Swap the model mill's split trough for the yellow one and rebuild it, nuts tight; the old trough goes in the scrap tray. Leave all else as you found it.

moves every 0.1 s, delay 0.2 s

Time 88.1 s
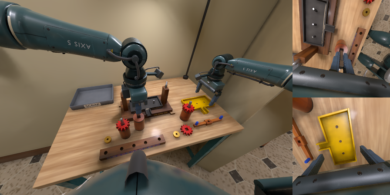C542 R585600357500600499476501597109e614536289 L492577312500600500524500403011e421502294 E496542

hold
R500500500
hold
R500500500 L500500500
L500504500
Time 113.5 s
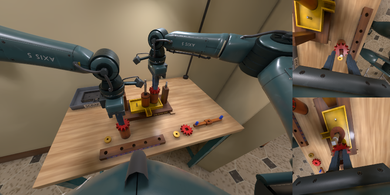C542 R510575351500600500476500597011e574522310 L475581306500600500523500403034e405504288 E496542

R500505500 L500505500
R500505500 L500504500
R500505500
R500504500
hold
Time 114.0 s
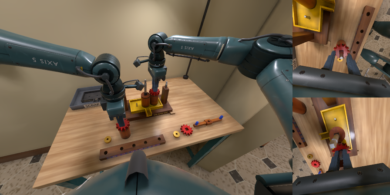C542 R510578351500600500476500597011e574523310 L475583306500600500523500403034e405505289 E496542

hold
L500504500
L500508500
L500509500
L500507500
L500504500
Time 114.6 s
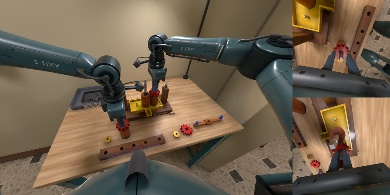C542 R510578351500600500476500597011e574523311 L475585306500600500523500403034e406507289 E496542

hold
hold
R500502500500500500514 L500500500500499500472
hold
L500500500500500500500
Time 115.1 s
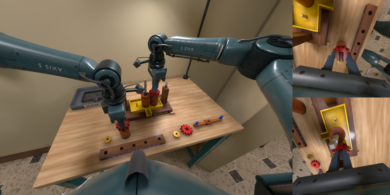C542 R510578351500600500476500597012e574524311 L476587306500600500523500403034e406507290 E496542

hold
hold
hold
hold
hold
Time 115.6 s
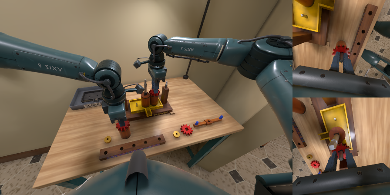C542 R510579351500600500476500597025e574524311 L476587306500600500524500403011e406507290 E496542

R500491500 L499492500
R500481500500500500540 L497484501e496491492
R500470500500500500540 L486479504
R502466497500499500540 L474479508
R513481486500497500539 L462481512
R525503474500494500500 L459483516
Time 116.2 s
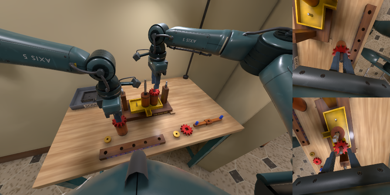C542 R511567350500600500475500597046e574518309 L469579308500600500524500403011e400504284 E496542

R532519468500493500500e542504486 L470482523500500500500
R532526467499494500500 L488481528
R532529467499495500500 L514485528
R532530467499494500500 L536491525e537490525
R532529467500494500500 L547494522e544490527
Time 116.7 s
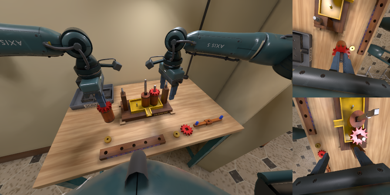C542 R526576334500600500465500594076e595522302 L460570320500600500524500403011e395506281 E496542

R531528467500494500500 L547495521e544495524
R531528467499494500500 L544496521e543499521
R531527469499495500500 L538496523
R525526474500496500500 L525497526
R517524481500497499500 L511500528
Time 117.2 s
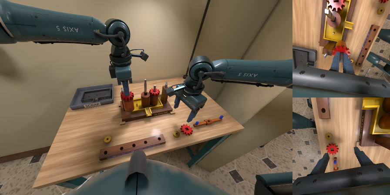C542 R543591317499600500455500589076e613530288 L483567332500600500524500403011e419503294 E496542

R508519490 L502503525
R503514497 L499507520
R501507500 L500509511
L502509504
L501505501
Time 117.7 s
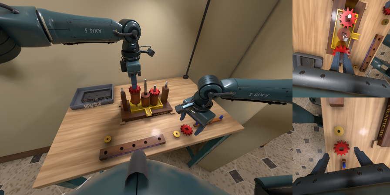C542 R548600311500600500452500588076e617534284 L486570344500600500524500403011e426508298 E496542

L500502500
hold
hold
R500501500
R500502500 L500500500
R500504500 L500502500
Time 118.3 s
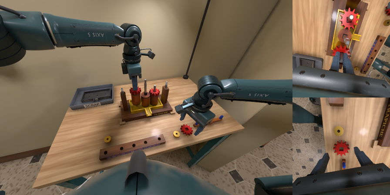C542 R548600312500600500452500588076e617534284 L487571344500600500524500403011e426509299 E496542

R500505501 L500503500
R500505501 L500504500
R500505500 L500504500
R500505499 L500505500
R500505499 L500505500
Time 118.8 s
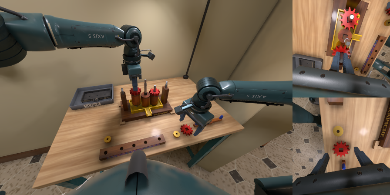C542 R548603312500600500452500588076e617535284 L487573344500600500524500403011e426509299 E496542

R500505500 L500504500
R500505500 L500504500
R500505500 L500504500
R500505500 L500504500
R500504500 L500504500
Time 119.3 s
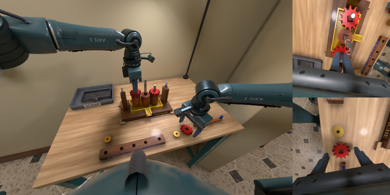C542 R548605312500600500452500588076e617537285 L487576344500600500524500403011e426511299 E496542

R500504500 L500505500
R500505500 L500505500
L500504500
L500504500
hold
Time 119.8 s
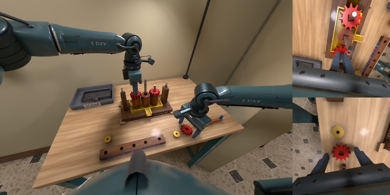C542 R548608312500600500452500588076e617538285 L487578344500600500524500403011e426512300 E496542

hold
L500500500
hold
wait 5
R500500500500500500471 L500500500500499500514
hold
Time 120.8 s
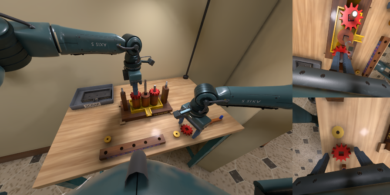C542 R548608312500600500452500588076e617538285 L487579344500600500524500403011e426512300 E496542

hold
hold
hold
hold
hold
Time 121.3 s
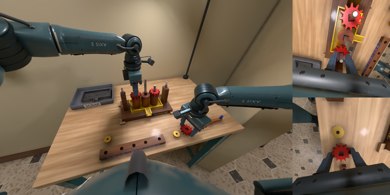C542 R548608312500600500452500588054e617538285 L487579344500600500525500403025e426512300 E496542

hold
R500492500500500500490 L500492500
R500483502 L500482500500500500533
R502475510 L500469499
R504470519 L500465496
R505467528 L500481482
R506466534 L500505466500501500500
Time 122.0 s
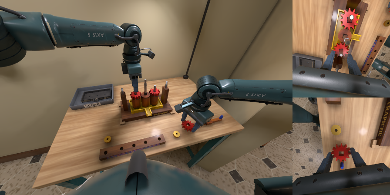C542 R549598316500600500452500588054e617534285 L487567343500600500525500403047e426507298 E496542

R507465537 L500521457
R506465537e489484509 L501526456e486497494
R505464537 L501529455e489498495
R501464535 L500530455e492500497
R490466531 L500530456e496501499
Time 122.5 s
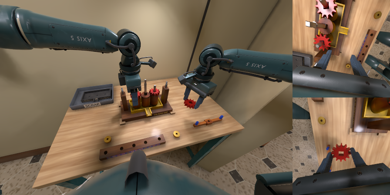C542 R552578335500600500452500588054e612526289 L487576321500600501524501403058e418505294 E496542

R478467527 L501530456
R466473519 L501530456
R457479510 L500529457
R452484504 L500527465
R451487501 L500525476
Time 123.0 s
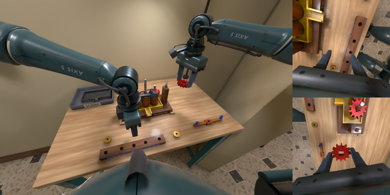C542 R539563347500600500452500588054e596519300 L487593297500600500524500403058e418506295 E496542

R450488501 L501520488
R451487501 L500514496
R451487500 L500507500
R453488500e458489506
R460493500
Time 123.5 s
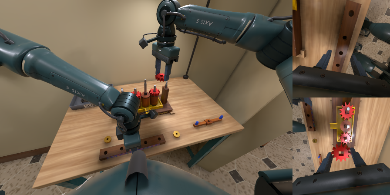C542 R512555348500600500452501588054e574514308 L487602291500600500524500403058e422509298 E496542

R470500500
R485507500
R495509500
R500506500
hold
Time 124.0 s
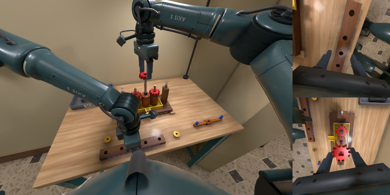C542 R498556348500600500452500588054e562513309 L487602291500600500524500403058e422509298 E496542

hold
R501506500
R501512500500499500500
R501517500
R500520500
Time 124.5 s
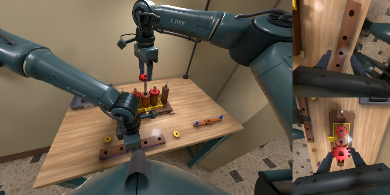C542 R498559348500600500452500588054e563514310 L487602291500600500524500403058e422509298 E496542

R500522499
R500521499
R500520500
R500520500
R500516500
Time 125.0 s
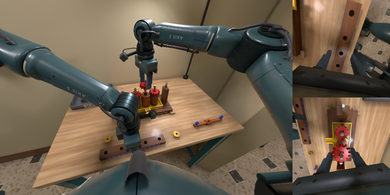C542 R499570347500600500452500588054e564520311 L487602291500600500524500403058e422509298 E496542

R500511500
hold
hold
hold
R500500500
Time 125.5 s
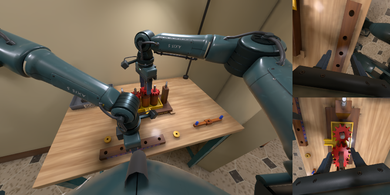C542 R499575347500600500452500588054e565522312 L487602291500600500524500403058e422509298 E496542

hold
R500501500 L500502500
R500502500 L500504500
R500503501 L500505500
R500504500 L500505500e504498500
R500505500 L500505500e503500501
R500505500 L500504500e502501501
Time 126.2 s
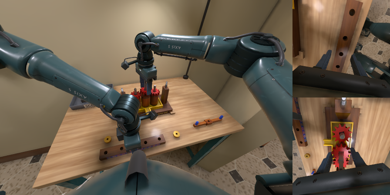C542 R498577348500600500452500588054e565523312 L487604291500600500524500403058e423510298 E496542

R500505500 L499505501e502502501
R500505500 L500505501e501504502
R500505500 L500505500e502504502
R500505500 L500504500
R500505500
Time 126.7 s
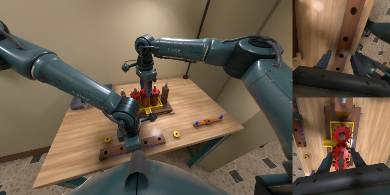C542 R498579348500600500452500588054e565524312 L487607291500600500524500403058e423511299 E496542

R500505500
hold
hold
L500505500
R500502500500500500514 L500508500500501501470
